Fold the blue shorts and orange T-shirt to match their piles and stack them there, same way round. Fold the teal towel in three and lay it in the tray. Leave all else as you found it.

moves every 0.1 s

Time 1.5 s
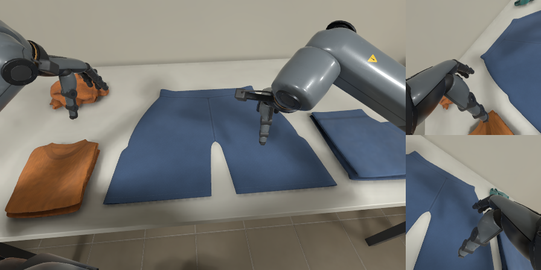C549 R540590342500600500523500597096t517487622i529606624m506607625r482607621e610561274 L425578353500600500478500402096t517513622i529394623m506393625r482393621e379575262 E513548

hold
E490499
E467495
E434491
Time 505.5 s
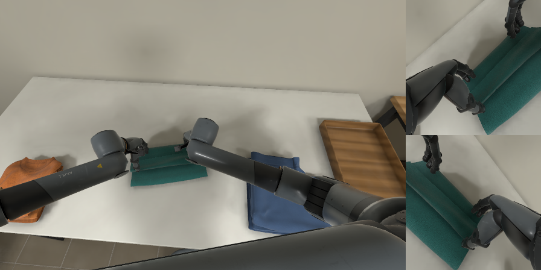C557 R490672348503598479465521592070t516503624i528590625m506590624r484590621e570610282 L440672340503598479494480402070t517497624i527411625m506410625r484410621e386584258 E491556

R500507501 L500507501
R500507500 L500506500
R500506499 L500506499
R501505496 L500505496
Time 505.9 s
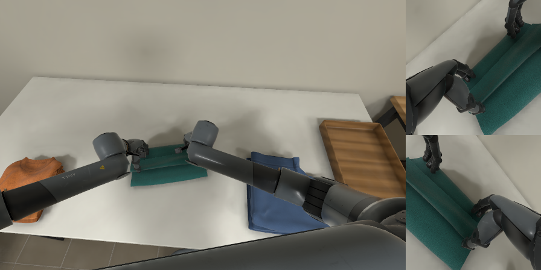C557 R490675348503598479465520592070t516503624i528590625m506590624r484590621e570611282 L440675340503598480494480402070t517497624i527411625m506410625r484410621e387586258 E491556

R501505492 L501505492
R502503490 L502503490
R502501489 L502501489
R502501489499500500500 L502500489
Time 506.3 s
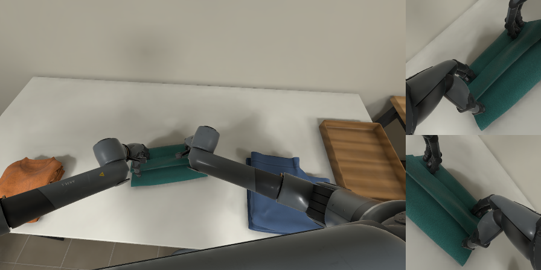C557 R491676343503598479465520592070t516503624i528590625m506590624r484590621e571612279 L441676335503598480494480402070t517497624i527410625m506410625r484410621e387587255 E491556

R502500489 L501501489
R502500489 L501500489
R502501489 L502500489
R501500489 L502500489
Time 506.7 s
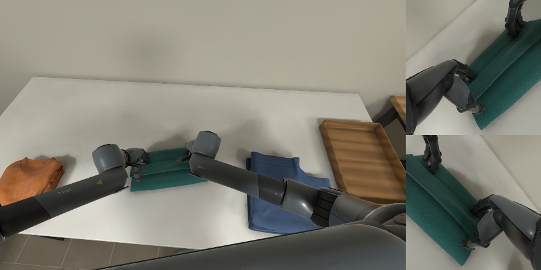C557 R492677338503598479465521591070t516503624i528590625m506590624r484590621e573612276 L441676331503598480494480402070t517497624i527410625m506410625r484410621e385587252 E491556

R501500489 L502500489
R502500489 L502500489
R502500489e507500496 L502500489e496497496
R502499489 L502500489
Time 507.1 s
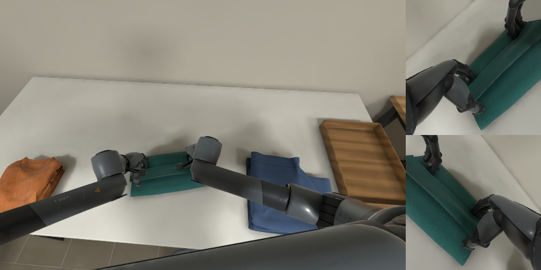C557 R492676334503598479465521591070t516503624i528590625m506590624r484590621e575613274 L442676326503598480494480402070t517497624i527410625m506410625r484410621e384586249 E491556

R502500489 L502499489
R502500489 L502499488
R502499489 L502499488
R501498489 L502499489
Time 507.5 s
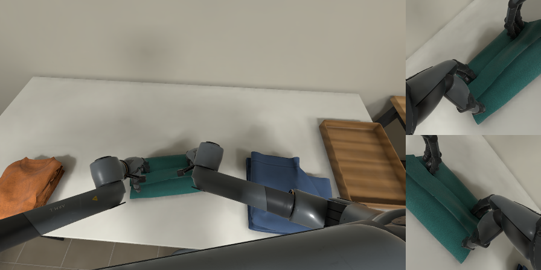C557 R493676328503598479465521591070t516503624i528590625m506590624r484590621e577613271 L443676321503598480494480402070t517497624i527410625m506410625r484410621e383585246 E491556

R502498489 L501498490
R502497490 L501497490
R502497490 L501496490
R502496490 L502496490
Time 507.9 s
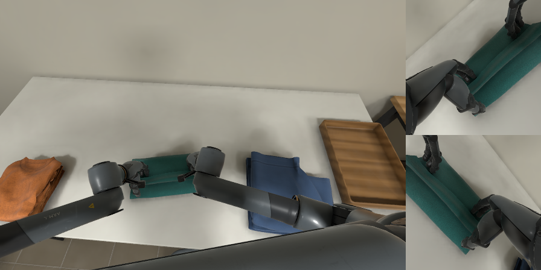C557 R494675324503598479465521591070t516503624i528590625m506590624r484590621e579613268 L443674316503598480494480402070t517497624i527410625m506410625r484410621e382584243 E491556

R502496490 L502497490
R501496490 L502497490
R501497490 L502497490
R501497491 L502497491
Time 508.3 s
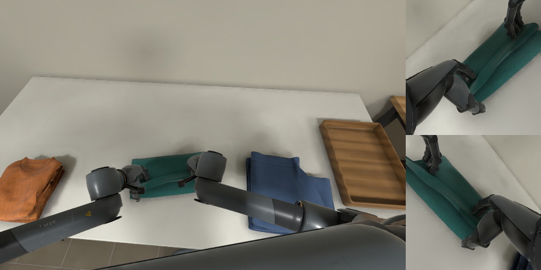C557 R494673320503598479465521591070t516503624i528590625m506590624r484590621e581613265 L444673312503598480494480402070t517497624i527410625m506410625r484410621e381584240 E491556

R502497491 L501497491
R502497491 L501496491
R501497491 L501496491
R501496492 L502496492
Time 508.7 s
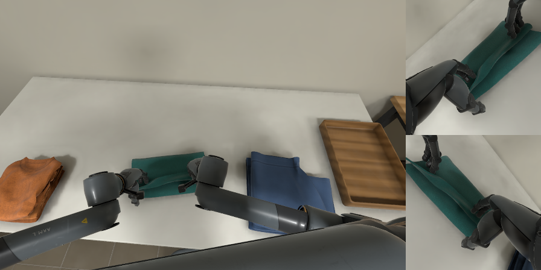C557 R495672316503598479465521591070t516503624i528590625m506590624r484590621e582613263 L445671308504598480494480402070t517497624i527410625m506410625r484410621e380582238 E491556

R501496492 L502496493
R501496493 L501496493
R501496493 L501496493
R501495493 L501496493
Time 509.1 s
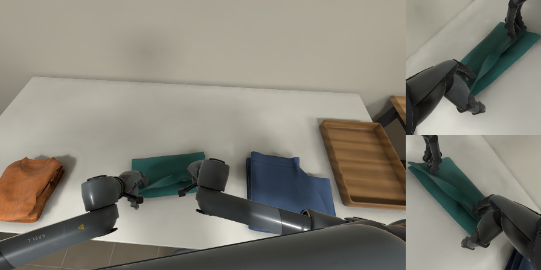C557 R495670312503598479465521591070t516503624i528590625m506590624r484590621e584613261 L445670305503598480494480402070t517497624i527410625m506410625r484410621e379581236 E491556

R501496494 L501496494
R501498496 L501497496
hold
hold
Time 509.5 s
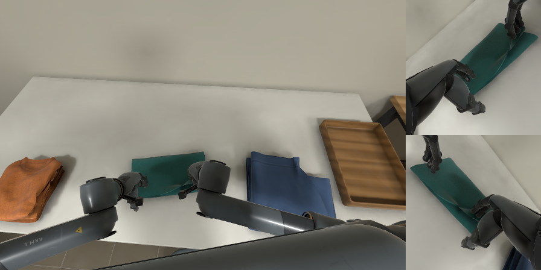C557 R496669311503598479465521591070t516503624i528590625m506590624r484590621e584613260 L446669304504598480494480402070t517497624i527410625m506410625r484410621e378580235 E491556

R500500501
hold
hold
hold
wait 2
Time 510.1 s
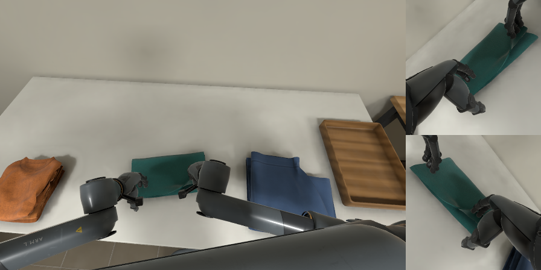C557 R496669311503598479465521591070t516503624i528590625m506590624r484590621e584613260 L446669304504598480494480402070t517497624i527410625m506410625r484410621e378580235 E491556

R500502497501500500500
R501504494
R501505492 L500499499
R501504491e504498497
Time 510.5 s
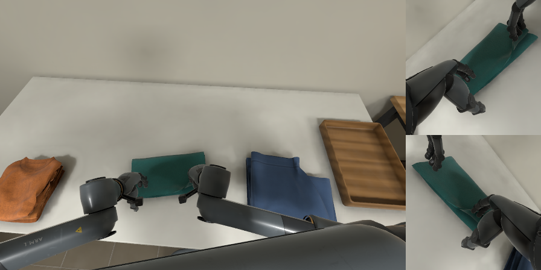C557 R496670309503598480465520592070t516503624i528590625m506590624r484590621e585613258 L446668303504598480494480402070t517497624i527410625m506410625r484410621e378580235 E491556

R502503490
R502502490
R502502490
R501502489
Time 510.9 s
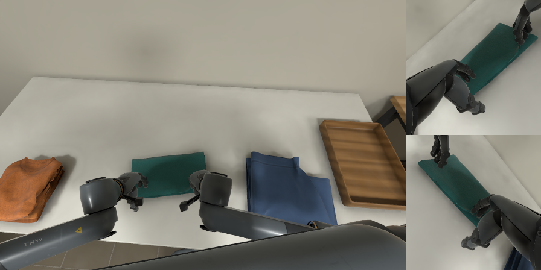C557 R497672304503598480465520592070t516503624i528590625m506590624r484590621e587613256 L445669303504598480494480402070t517497624i527410625m506410625r484410621e378580234 E491556

R501501489
R502501489
R502500489
R502500490
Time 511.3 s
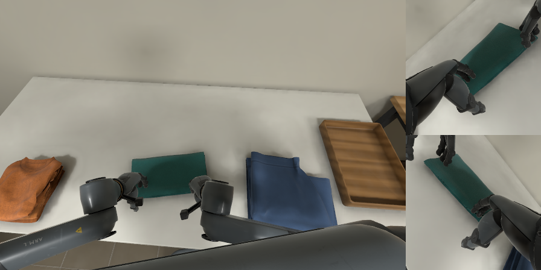C557 R497672299503598480465520592070t516503624i528590625m506590624r484590621e588613252 L446669303504598480494480402070t517497624i527410625m506410625r484410621e378580234 E491556

R502498491
R501496492
R501495492
R501496493
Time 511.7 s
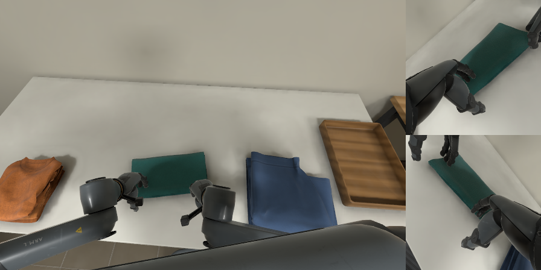C557 R498671296503598480465520592070t516503624i528590625m506590624r484590621e589612250 L446669303504598480494480402070t517497624i527410625m506410625r484410621e378580234 E491556

R501497496
hold
R500500500
hold
R500500501501500500500
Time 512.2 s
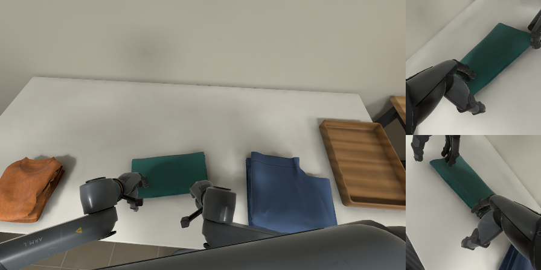C557 R498670295503598480465520592070t516503624i528590625m506590624r484590621e589612249 L445669303504598480494480402070t517497624i527410625m506410625r484410621e378580234 E491556

R499499505504500501500 L500500501503501501500
R497498509506501501500 L500500502506501501500
R497498511508501501500 L501500503508501501500
R496499513509501501500t500499500 L501500503509501501500e501503493
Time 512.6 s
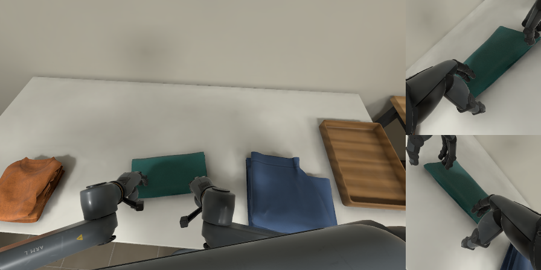C557 R497669300502599490466510593070t516503624i528590625m506590624r484590621e589612249 L446669305502599489493489401070t517497624i527410625m506410625r484410621e379581232 E491556

R496500513509501501500t500503500i500497500m500499500 L501500503510501501500t500497500i500502500m500501500
R496500514510501502500t500501500i500498500m500498500r500499500 L500500503510501502500t500499500m500502500r500502500
R497501514510501502500t500504500i500496500m500495500r500496500 L501502503510501502500t500497500i500504500m500505500r500504500
R497502513509501501500t500504500i500495500m500495500e498500503 L501503504509501501500t500497500i500504500m500505500r500505500
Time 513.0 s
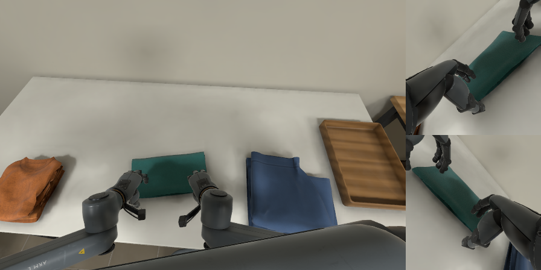C557 R496669305500600502467498594066t516505624i527588625m506588624r484588621e588613249 L446669306500600502492502400066t517495624i527413625m506412625r484412621e380584228 E491556

R497504513509501501500i500495500m500495500r500496500 L500505504509501501500i500504500m500505500r500505500
R497506513509501502500t500505500i500495500m500495500r500496500 L500507504509501501500t500495500i500505500m500505500r500505500
R497507512508501502500t500503500i500495500m500495500r500495500 L500508503508501501500t500492500i500505500m500505500r500505500
R497506510507501501500t500503500i500495500m500495500r500495500 L500507502507501501500t500497500i500505500m500505500r500505500
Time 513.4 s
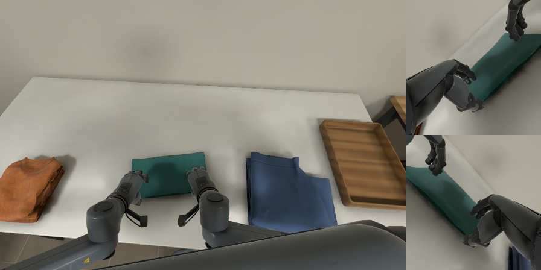C557 R494672312498599517469484594053t517511624i527580625m506580625r484582621e586614250 L446672309498599517489516402052t517488624i527420625m506419625r484419621e383588224 E491556

R498504505t500504500r500495500 Lt500497500
Lt500501500i500501500m500501500
Rt500499500 Lt500492499i500504499m500502499
Rt500506500i500496500m500498500 Lt500499500i500501500m500501500
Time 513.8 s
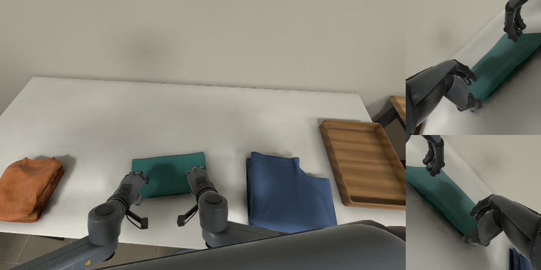C557 R494673313498598519469482593048t517513624i526578625m506578625r485578621e585614250 L446673309498598518489518402045t517484624i526423624m506422624r485421621e384589222 E491556

R501500500t500502500i500501500m500501500 L500501500t500496500i500502500m500501500
R501503500501500500500t500506500i500498500m500499500 L500503500t500501500i500499500m500499500
R500506500t500499500i500502500m500501500 L500506499501499500500i500499500
R500507500 L500508499
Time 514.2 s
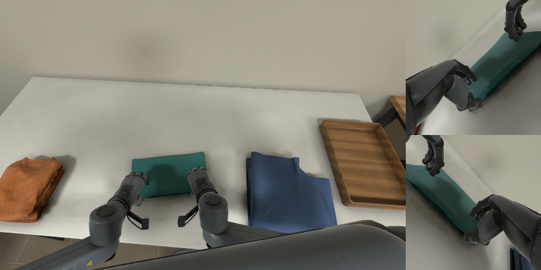C557 R494675313498598519469481593044t517517624i526577625m506578625r485578621e585614250 L446674309498598519490519402046t517484624i526423625m506422624r485421621e385590222 E491556

R501508500 L500509499
R500508500 L501509499
R500508500 L501509499
R501508500 L500508499
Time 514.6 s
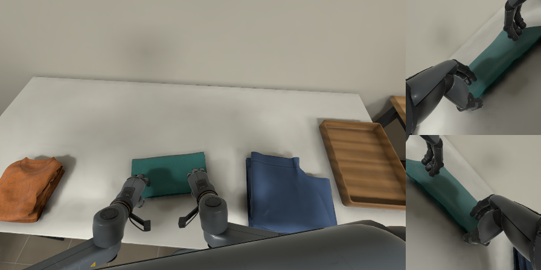C557 R494678313498598520469481593046t517515624i526578625m506578625r485578621e584614250 L446678308498598519490519402046t517485624i526422625m506422624r485421621e386593221 E491556

R501507499 L500507499
R500504499
hold
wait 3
R500501501 L500501500
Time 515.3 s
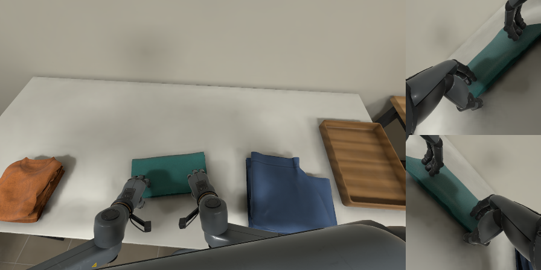C557 R494680313498598519469481593046t517515624i526578625m506578625r485578621e584615249 L447680308498598519490519402046t517485624i526422625m506422624r485421621e387593221 E491556

R500502501 L500502501
R500502500 L500502501
R500502500
R500502500 L500501500
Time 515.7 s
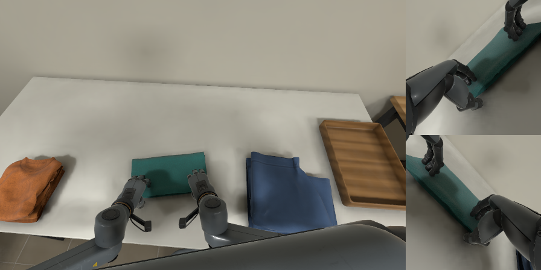C557 R494680313498598520469481593046t517515624i526578625m506578625r485578621e584615250 L447680308498598519490519402046t517485624i526422625m506422624r485421621e387594221 E491556

R500502500t500503500i500499500m500499500r500495500 L500502500t500498500i500501500r500505500
R501503500501500500500t501509499i500495500m500498500r501494500 L499503500501500500500t501491499i500505500m500502500r501506500
R501503500502500500500t502518497i499490499m500495499 L499503499502500500500t501482497i499509499m500505499
R500502500503500500500t503528493i499484497m500491498r500497500 L500502499503500501500t502472493i499516497m500509498r500503500
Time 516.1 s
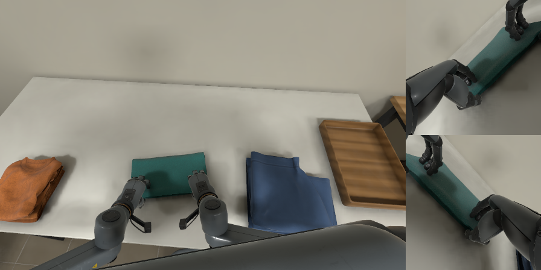C557 R494681313498598522469479593028t518528622i526571624m506575624r485572621e584615250 L446681308498598521490521403028t517472622i526429624m506425624r485427621e388594221 E491556

R500501500503500500500t502526492i499484496m500490498r500496500 Lt502477493i499515496m500509498r500504500
R500501499502500500500t501518494i499487497m500490499r501494500 L500501499502500500500t501487496i499511497m500508499r501506500
R501502499502500500500t500505499i499493499r501494500 L499501499503500500500t500495500i499507499m500505500r501506500
R501503499502500500500t499499502i500495500m500497500r501494500 L499501499t500500501i500504500r500505500
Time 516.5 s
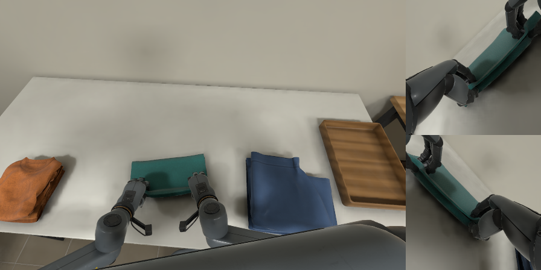C557 R494681313498597525469476592005t519543618i525563623m506566623r486567621e583615249 L446681308497597525490524404007t519458618i525437623m506433623r486433621e389595219 E491556

R501503499502500500500t499497502i500496500m500497500r500495500 L500502499502499500500t500499500i500505499m500503500r500504500
R501503500502500500500t499495502i500497500r500495499 L500502499502499500500t499502501i500504499m500503500r500504500
R501503499502500500500t499495502i500498500m500498500r500498499 L499502499502500501500t500499500i500505499m500503500
R501503499502500500500t499493502i500501500m500499500r500501500 L499502500502500501500r500503500
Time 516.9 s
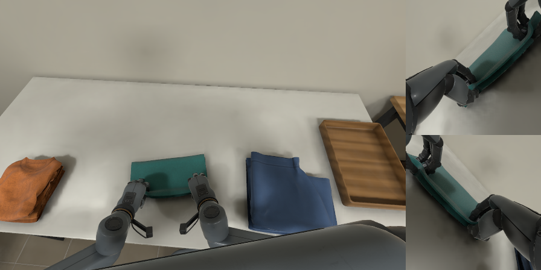C557 R494681313497596529469472591009t518538621i525562624m506565624r486561621e583615248 L447681308497596528490528404007t518460620i525437623m506435623r486437621e390596218 E491556

R501503499502500500500t499492503i500502501m500501501r500501500 L499502500502500500500t501489497i499510498m500505499
R501502499502500500500t500499501i500499500m500499500r500498500 L499502499502500500500t502484494i499513496m500507498
R501503500502500500500t501510497i499493498m500497499 L499502499502500500500t502480491i499516495m500508498r500502500
R501503500502500500500t502521491i499486495m500493497r500497500 L499503499502500500500t502480490i499516494m500509497r500503500
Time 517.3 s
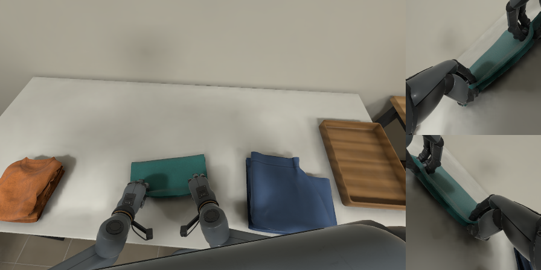C556 R494682313496595532469468590007t518539621i525562624m506564624r486561621e583615248 L447681308497595532490531406004t518458620i525439624m506437624r486439622e390596217 E491556

Rt503526488i499483494m500491497 Lt502479490i499517494
Li499518494m500509497r500503499
Ri499483493m500492497 L499502499500500501500t503478490
R501503500t503522489i499482493m500491497r500498500 Lt503478489i498519493m500510497r500503499
